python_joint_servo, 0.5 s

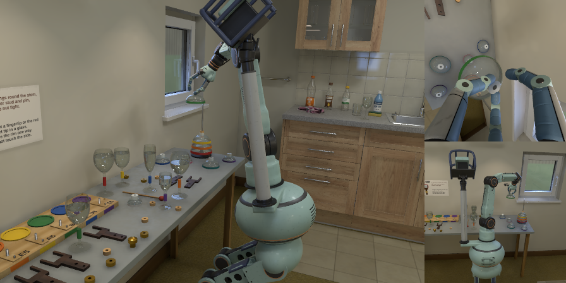R joints 56 0 89 42 73 -29, 392 -293 405, 55 10 -83, 71 -58 41, 29, tips 0 -9 147, 25 14 147, -27 16 147. Torso joints 154. Base. Camera -364 1422 611, 34 -91 -24, -93 -36 4
arm.servo_j([0.984, -0.002, 1.545, 0.735, 1.278, -0.510])
arm.gripper.move(0.029)
arm.move_thumb(0.000, -0.009, 0.147)
arm.move_index(0.025, 0.014, 0.147)
arm.move_middle(-0.027, 0.016, 0.147)
torso.move(0.154)
base.move(0.000, 0.000, 0.000)

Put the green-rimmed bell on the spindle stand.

arm.servo_j([1.092, 0.278, 1.178, 0.729, 1.358, -0.448])
arm.gripper.move(0.015)
arm.move_thumb(0.000, -0.004, 0.144)
arm.move_middle(-0.018, 0.011, 0.144)
